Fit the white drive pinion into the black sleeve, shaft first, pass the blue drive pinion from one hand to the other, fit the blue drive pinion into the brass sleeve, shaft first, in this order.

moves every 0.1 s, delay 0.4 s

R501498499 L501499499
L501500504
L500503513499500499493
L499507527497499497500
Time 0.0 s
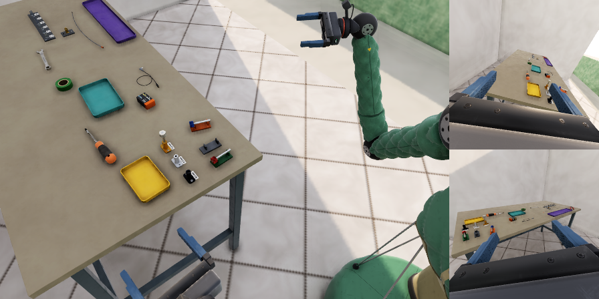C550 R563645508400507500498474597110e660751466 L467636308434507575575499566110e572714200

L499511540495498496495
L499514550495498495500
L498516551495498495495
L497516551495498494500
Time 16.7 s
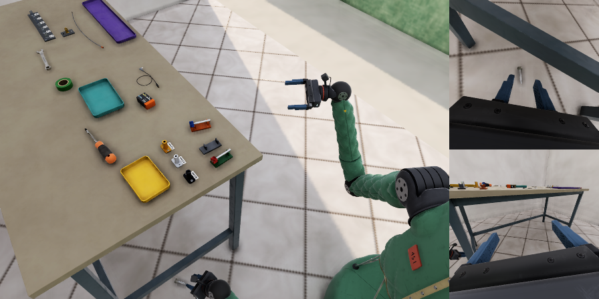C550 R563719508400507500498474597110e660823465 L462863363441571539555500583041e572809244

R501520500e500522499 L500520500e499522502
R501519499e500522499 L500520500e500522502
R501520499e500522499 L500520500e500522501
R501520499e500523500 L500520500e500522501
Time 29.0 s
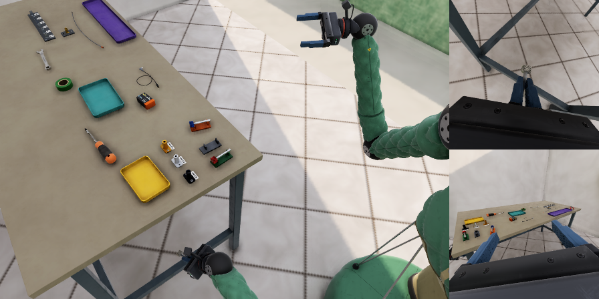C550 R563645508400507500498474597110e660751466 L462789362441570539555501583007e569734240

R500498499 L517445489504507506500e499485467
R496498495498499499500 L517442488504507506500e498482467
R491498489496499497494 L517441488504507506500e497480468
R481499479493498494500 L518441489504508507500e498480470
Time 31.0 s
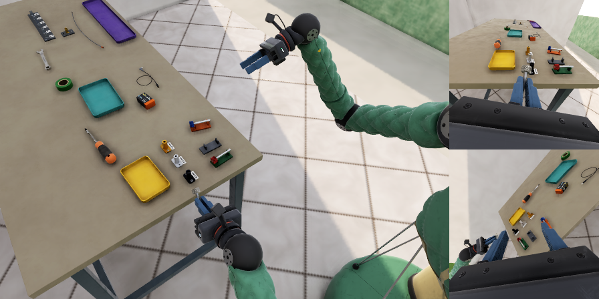C550 R512647455417541463483545588069e628729487 L481684365450530581586517548007e556695205

R462498457485495491497e453499474 L484480545502504504500e477482543
R464501459488496492500e458502473 L484481545502504504500e479482543
R467504464492497495500e466503474 L486483541502503504500e482481540
R472508469495499497500 L489487532502502503500
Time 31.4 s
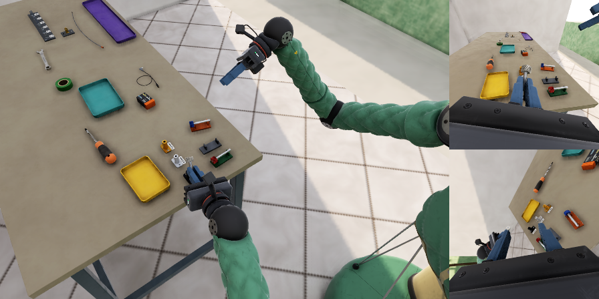C550 R495647438427544448487565574058e611723485 L476670381455523586589521541007e545685217

R477510474 L493489521501501502500
R484508481 L498494509501501501500
R490504488500500501500 L501497502
R496501494
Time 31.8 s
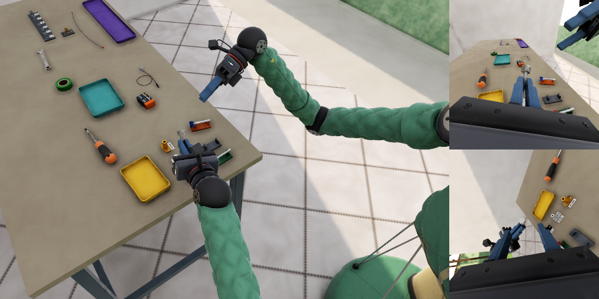C550 R481649422435543438490577563055e594722476 L469664399459518589590525536007e537678233

hold
hold
hold
R501498499 L501498499
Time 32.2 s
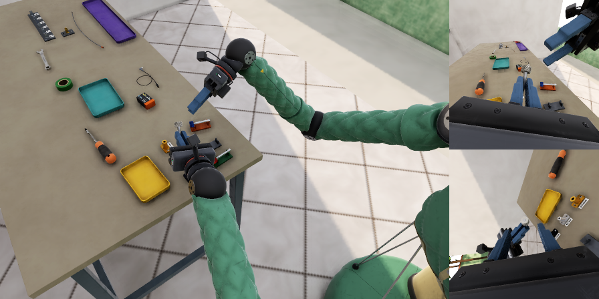C550 R474653416435543437491578562055e589724470 L467662403460517590590525536007e535675238

hold
R501497499 L502498499
R502496498 L503498498
hold
hold
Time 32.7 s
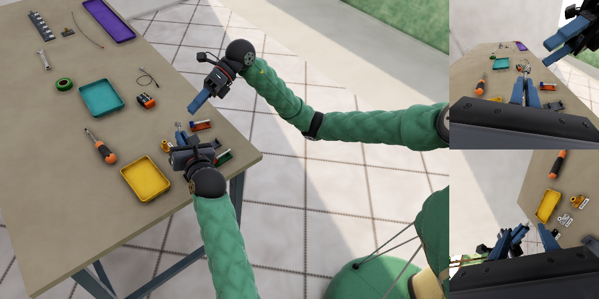C550 R474653416435542437491578562055e589724470 L467662403460517590590525536007e535675238

hold
R496501496500500500497
R492505492500500500492
R487508486
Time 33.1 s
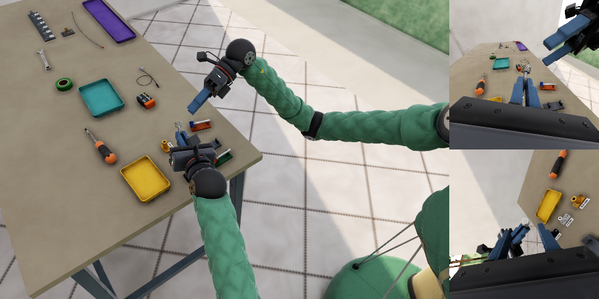C550 R474652415435542437491578562055e589724470 L467662403460517590590525536007e535676238

R484509484500500500495
R484509485e489505484
R486508487500500500496
R491505489
R495502493
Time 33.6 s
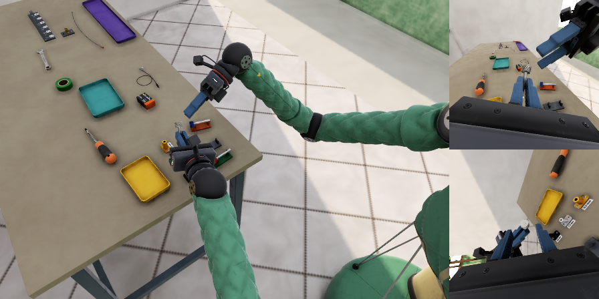C550 R471655413435543437491578562047e588724468 L467662403459517590590525536007e535676238

hold
R500499498 L502498500
R501498499500500500462
hold
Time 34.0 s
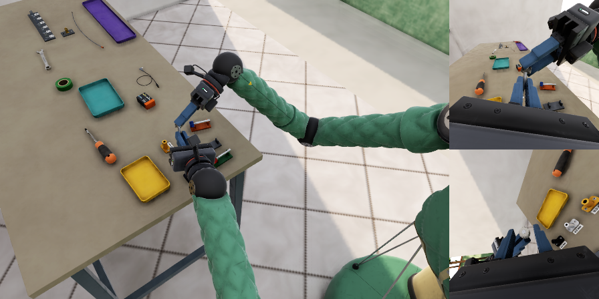C550 R465658408435543437491578562038e584726463 L467662403460517590590525536007e535676238

hold
R501498499
hold
hold
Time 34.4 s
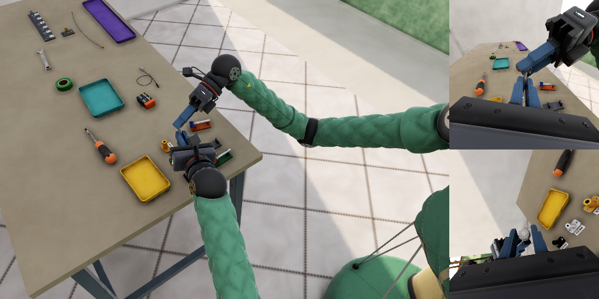C550 R464659407435543437491578562021e584726463 L467662403459517590590525536007e535676238

L502499499500500500540
L502499499500500500540
L502499499500500500540
L501498499500500500531
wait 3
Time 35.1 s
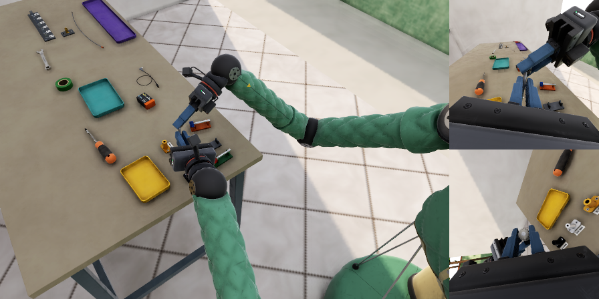C550 R464659407435543437491578562020e584726463 L467662403459517590590525536019e535676238

hold
hold
hold
L503499500
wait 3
L504497492
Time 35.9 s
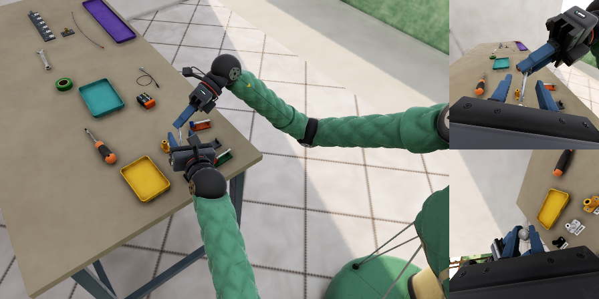C550 R464659407435543437491578562020e584726463 L467662403459517590590525536050e535676238

L508495484500500500503
L512493472499499499500
R502499498502500501500 L515492462499499498513e508495467
R503502496507500502500 L514493454497496495500e510494462
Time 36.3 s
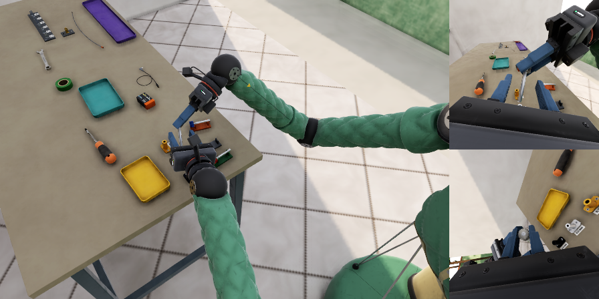C550 R464659407435543437491578562020e584726463 L468662403460517590590525536050e535676238

R503505493512500502500 L512495451495493492513e511494464
R504508491516500502500 L511497450493491488500e511492466
R504509490518500503500 L510498448493489487514e511488466
R504510489519500503500 L510499446492489486500
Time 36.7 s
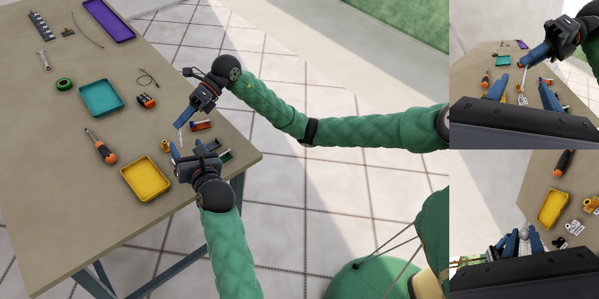C550 R464660406435543438490577563020e584726463 L472660391458519589590524537063e538676228

R504510489520500503500 L509499445492489486513
R505509489519500503500 L509497446492489486500
R505510490519500503500 L509498448492489486507e512479470
R505509490519499503500 L508498457493491488500
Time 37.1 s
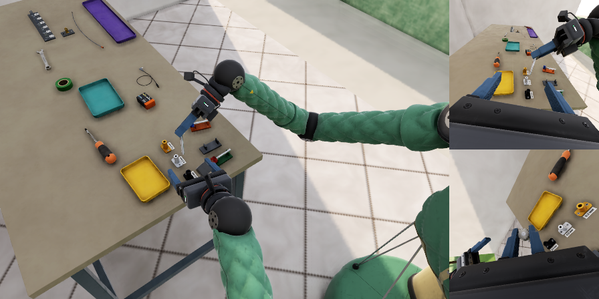C550 R466664403433554449488560579020e584722467 L476660370451534580587513548090e543673213

R504508490520499503500 L506498468495494492500
R504509491519500503500 L504499483497497495500
R504508490518500503500 L502499493
R504511492516500502500
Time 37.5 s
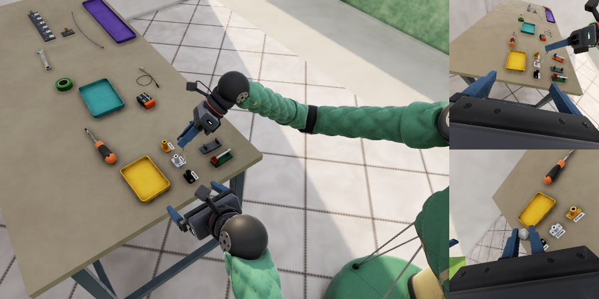C550 R467668399430563465486535593020e583717472 L480659348448552568580502560110e549666198

R503511493512500502500
R502512496507500501500
R502511498
R502506499
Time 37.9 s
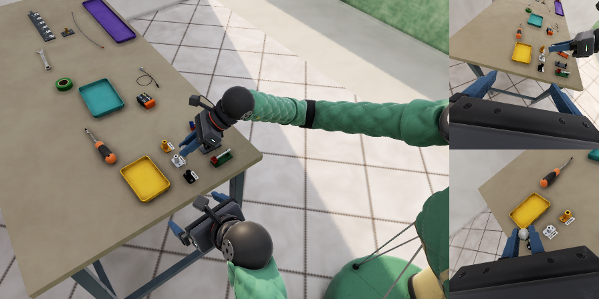C550 R468673395428567482484509598020e581712474 L481659342448557564578500563110e551662194

R501502499
hold
R501499499
hold
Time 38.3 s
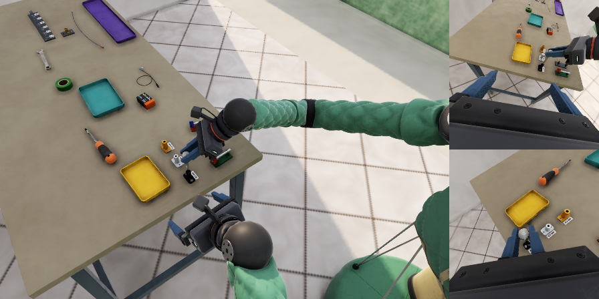C550 R469678394427567488484500599020e581711475 L481659342448557564578500563110e551662194

L501498499
hold
R501499498499500499500
R500501498498500499500
R500501498
R501500499
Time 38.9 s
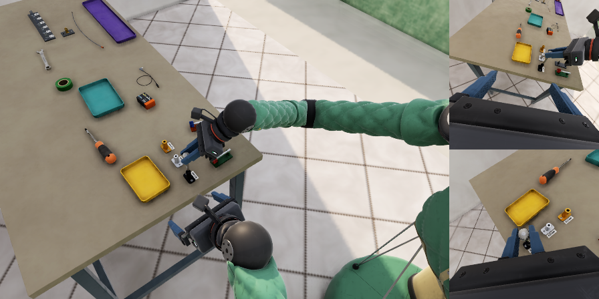C550 R469679394427567488484500599020e582712475 L481659342449557564578500563110e551662194

hold
hold
hold
R501500499500500499500
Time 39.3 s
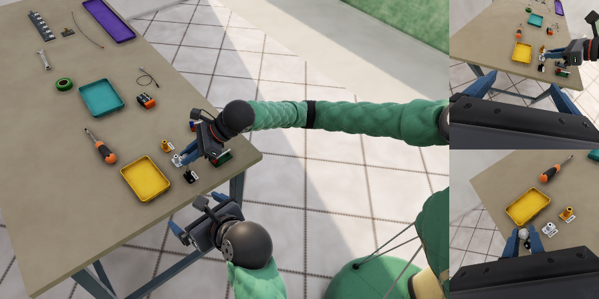C550 R468680393427568487484502599020e582712475 L481659342449557564578500563110e551662193

R501501499
R501502499
R501503499
R501507499e502508495
R501511499
R501513499
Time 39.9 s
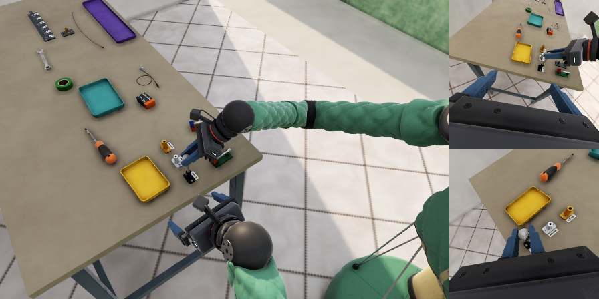C550 R469680393428568487484502599020e582712475 L481659342448557564578500563110e551662193

R501511499
R501510499
R501507499
hold
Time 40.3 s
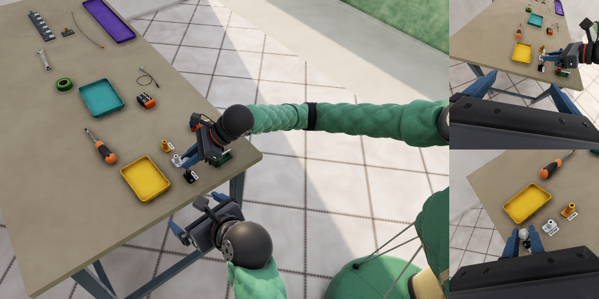C550 R469684393428568487484502599020e583714474 L481659342449557564578500563110e551662193

hold
hold
R501501499
R501500499500500499540
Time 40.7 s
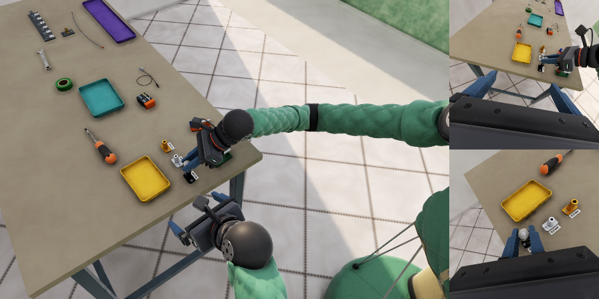C550 R469688393428568487484502599020e586716475 L481659342448557564578500563110e551662193

hold
hold
R501498499
hold
hold
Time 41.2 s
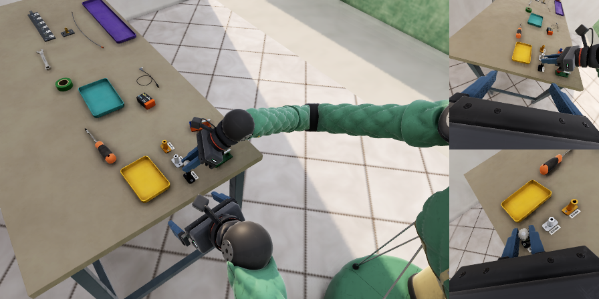C550 R469688393428568487484502599023e586716475 L481659342449557564578500563110e551662194

hold
hold
R504492500 L499498505501499498500
R507486501 L497496513502498495492
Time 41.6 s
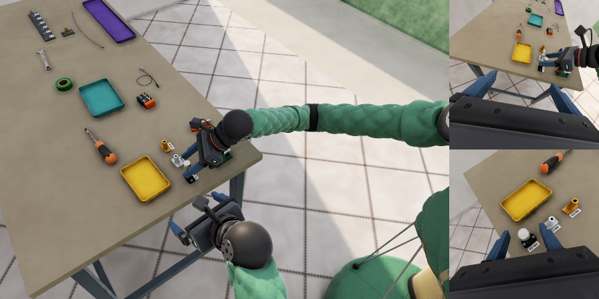C550 R469688393428568487484502599060e585716475 L481659342448557564578500563110e551662194

R512478504 L494494525504497490500
R515474510501499500497 L492493532506497486485
R516477522 L490492537508496484500e479501540
R515484534500497501500 L489491538508496483494
R513491545500496501500 L490491539508496484500
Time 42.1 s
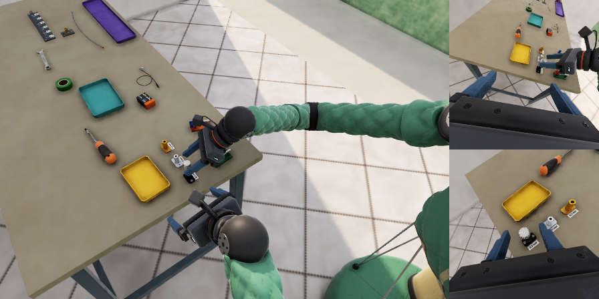C550 R470685394428568487484502599060e585715475 L480659346450559564576495564110e549662196

R512493550500496501497 L490491539507496484494
R512494552501496501500e538487531 L490491539508496483500
R512494551501496501500e538487528 L489490539508496483494
R512495551501496500500e538485527 L489491538508496484500
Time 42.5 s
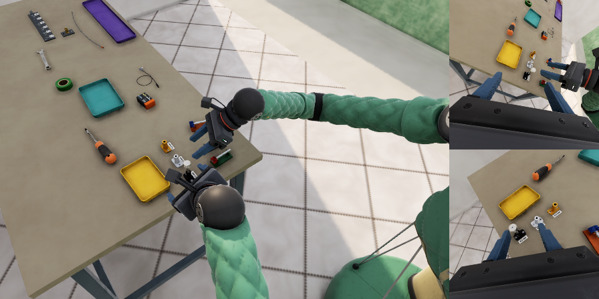C550 R476677405428568485481502598057e590710483 L475656361461562568569471566089e541662211

R512494552500496500496e539482526 L489490539508496484493
R512495552500496501500e539483523 L489490539508495484500
R511497549501496501500e535486518 L490489539508495484494
R506505538501497501500 L490490539508496483500
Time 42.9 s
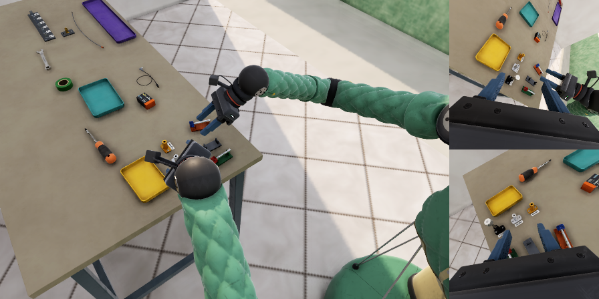C550 R480676426428567482476501597054e606704497 L470653378472563573555449565077e535663228

R500514524 L489490536507496484496
R496520510500499500500 L490492531506497487500
R494521502 L493493524505497490500
R496515497 L497495512503498494500
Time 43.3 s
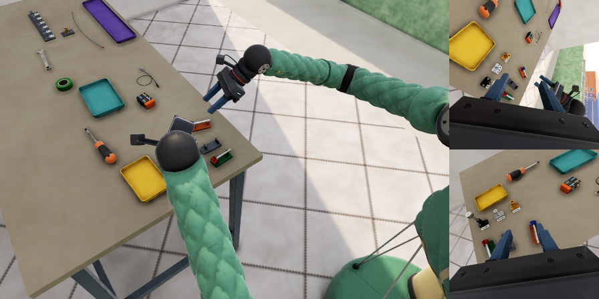C550 R484675447429567478470500595050e623696507 L465649394482560578537431562064e531663245

R499507498 L500495503
hold
L502498499
hold
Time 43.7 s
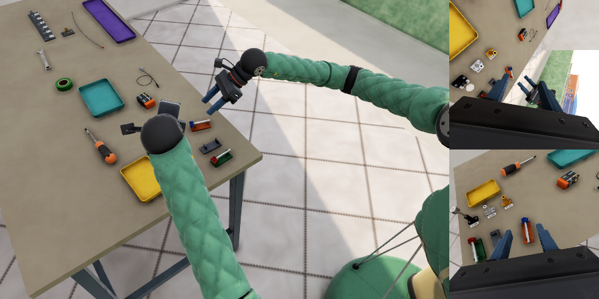C550 R482684451429567477469500595050e628697508 L461647407489556582521420557060e529663260

R501499500
hold
R502498499 L501498499
hold
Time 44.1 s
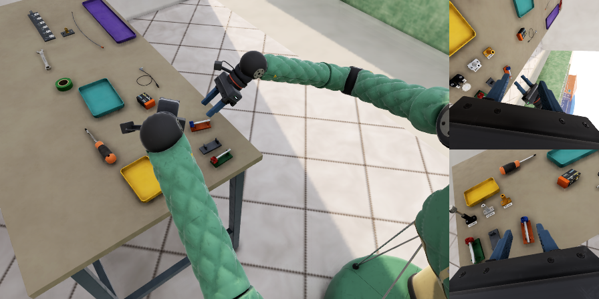C550 R482685451429567477469500595050e628698507 L461647407489556582520420557060e529662261

hold
R502498499 L501498498
hold
hold
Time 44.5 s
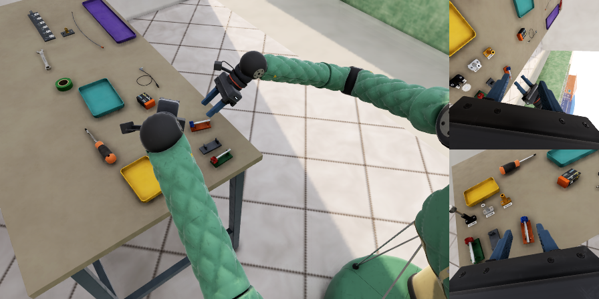C550 R482685451429567477469500595050e628698507 L461647407489556582520420557060e529663261

hold
R498504498500500500497
R494512497
R490519496
R488522496500501500490
R490522495 L501498499
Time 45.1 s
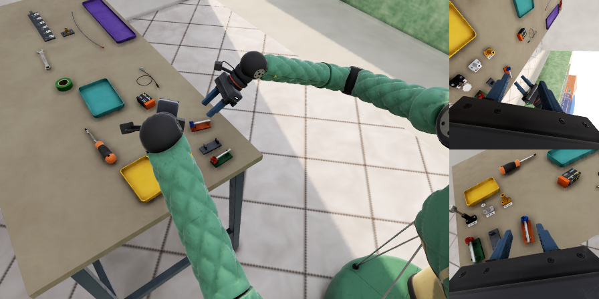C550 R483685451429567477469500595050e628698507 L461647407489556582520420557060e529663261

R493518497500500500497
R497514498
R499508498
R500503499
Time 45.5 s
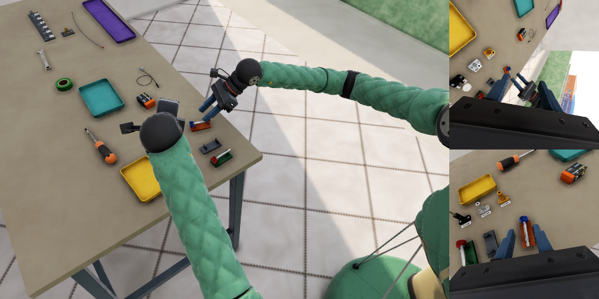C550 R478693450429567477469500595037e626702505 L461647407489556582520420557060e529663261

L501498499
hold
R501498499501500500466
hold
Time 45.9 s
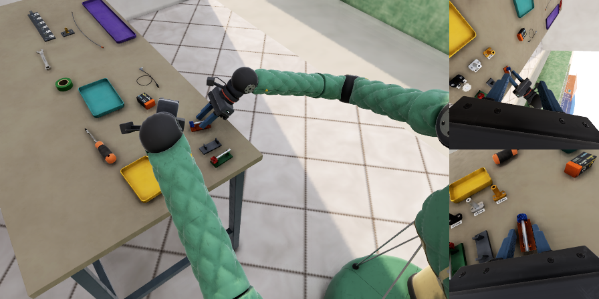C550 R476699449429567477469500595034e626705503 L461647407489556582520420557060e529663261

hold
hold
hold
hold
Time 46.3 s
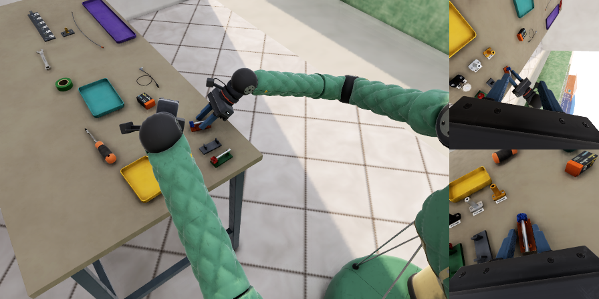C550 R476700449429567477469500595034e626705503 L461647407489556582520420557060e529662261

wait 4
R501498500
hold
hold
R501498500
hold
hold
R501494499
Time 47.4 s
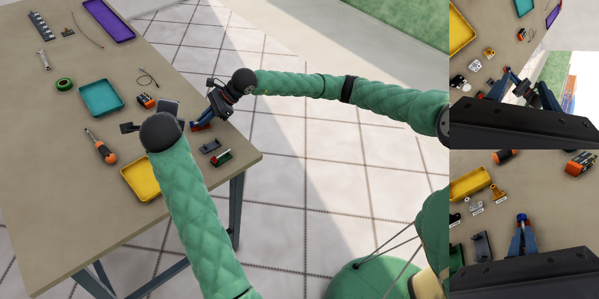C550 R476700449429567477469500595006e626705503 L461647407489556582520420557060e529662261

R501488499
R500479497500500502500
R498472493500499505500
R494466486500497510500
R490464479501496514500 L501498500501500500497
R488464474501496517500 L501500503
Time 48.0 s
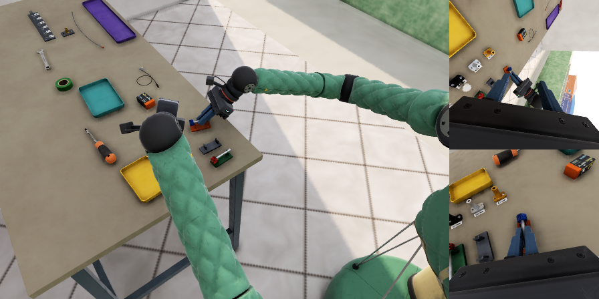C550 R476697449429567477469499595006e625704503 L461647407489556582520420557060e529662261

R488463472501495519500e484521482 L501503507
R488464472501494520500 L501504509
R488463472501495520500 L501504509501500501500
R489462471501495519500 L501502505
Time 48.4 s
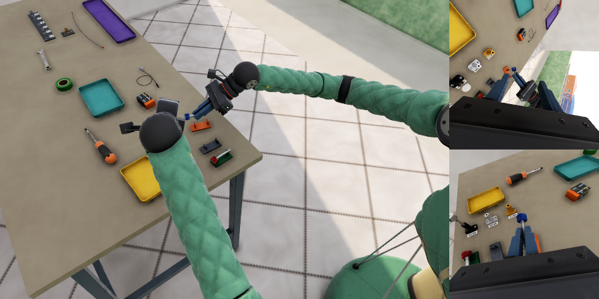C550 R473684443421556475466494594006e622705502 L461647407489555583520420556059e529663261

R490465473501495518500
R492471478500496515500 L502498499500500500497
R495481485500497510500 L502498499
R498489492500498505500
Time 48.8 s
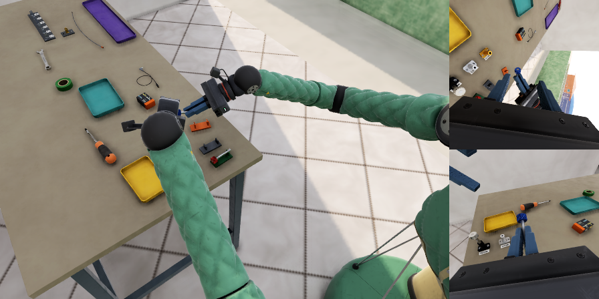C550 R467670432411534469462483591006e616712496 L461649411489554583521419555057e529664264

hold
hold
hold
hold
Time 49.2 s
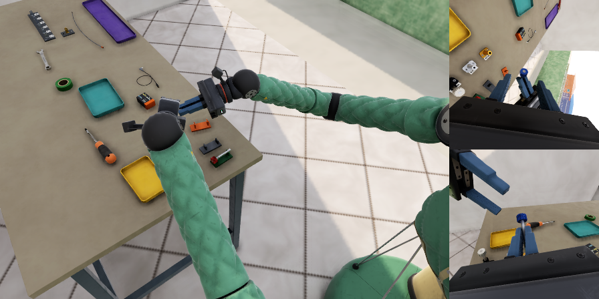C550 R464660424408518465461475589006e611717490 L461649411489554583521419555054e529664265

hold
L500501504
L500505510500500501493
L499509517499500502500
L499511520499499502488
L499511520
L499510516500500501496
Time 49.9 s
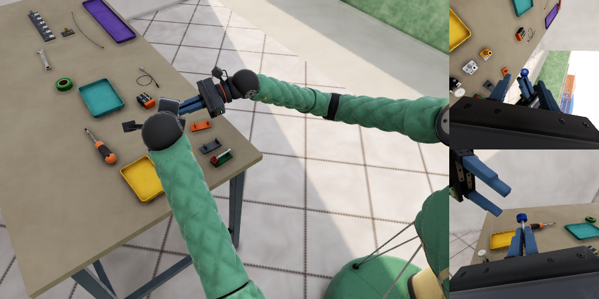C550 R464660424408517464461475589006e610717490 L461650412489554583521419555054e529664265

L499506511500500501500
L500503506
L501500503
L501499501
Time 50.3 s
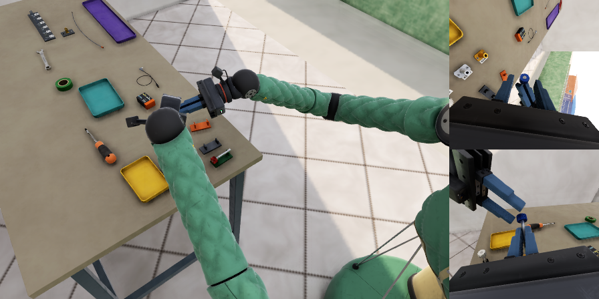C550 R464660424408517464461475589006e610717490 L460654419488555583522420556042e529665272

hold
L501498499500500500462
hold
hold
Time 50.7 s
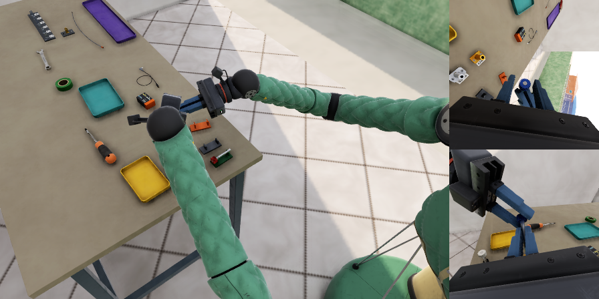C550 R464660424408517464461475589006e610717490 L459657423487555582522421557038e529665275

hold
hold
hold
hold
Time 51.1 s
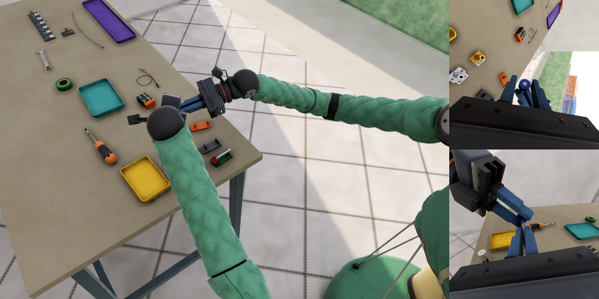C550 R464660424408517464461475589006e610717490 L459657423488555582522421557021e529665275

hold
R501498499500500500540
R501498499500500500540
R502498499500500500538
hold
R501498499
hold
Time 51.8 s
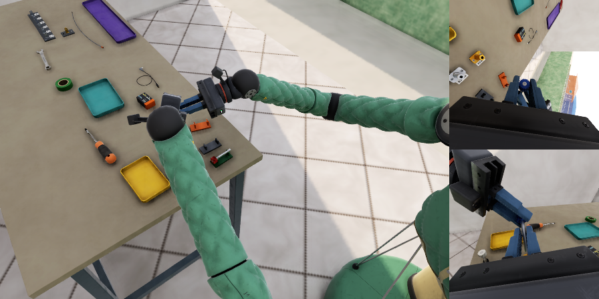C550 R464660424408517464461475589023e610717490 L459657423488555582522421557020e529665275

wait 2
R508497501
R516495505500500500503
R527493510 L502498499500500501500
R534492515500500498515 L501499499499500502500
R535494522500498493500 L499502500497500505500
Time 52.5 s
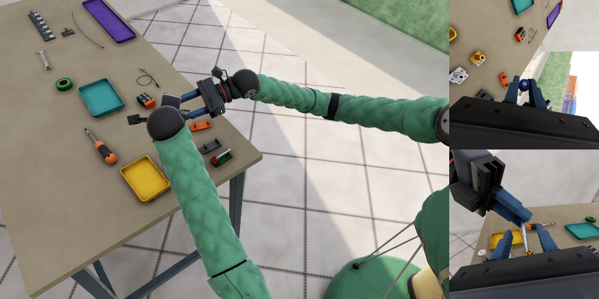C550 R464660424408517464461475589050e610717490 L459657423487555582522421557020e529665275

R530496528500496488516 L496505500494500509500
R526497533500495485500 L494508500491500513500
R525497535500495482515 L493509500490500516500
R524497535500495481500 L494509501490500516500
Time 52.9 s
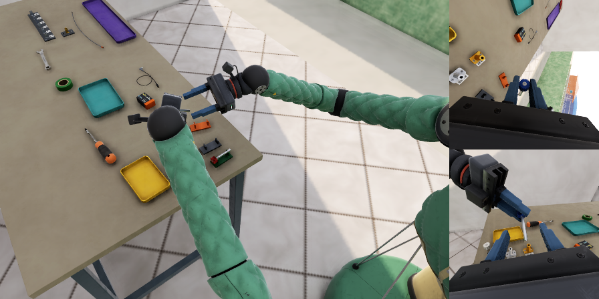C550 R473658428408518465461476589065e619714495 L459657423487556582523421557020e529665275

R525497535501494481512 L493510500490500516500
R524497532500494483500 L493510500489500517500
R520497527500495486500 L493509500489500517500
R513498518500497491500 L493509501489500517500
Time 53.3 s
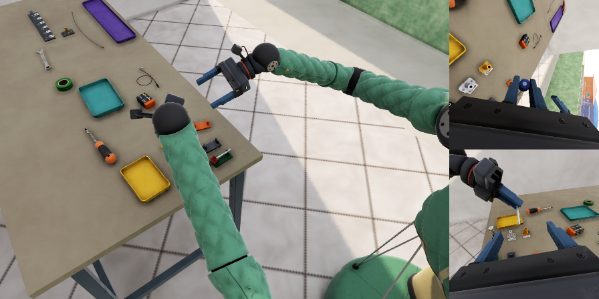C550 R484658441416535459452485586096e632697509 L456661424477561576536433565020e528660275

R507499508501499495500 L493508501490500516500
L493508501490500516500
L493508500490500516500
R502498499500500500500 L493508500490500517500
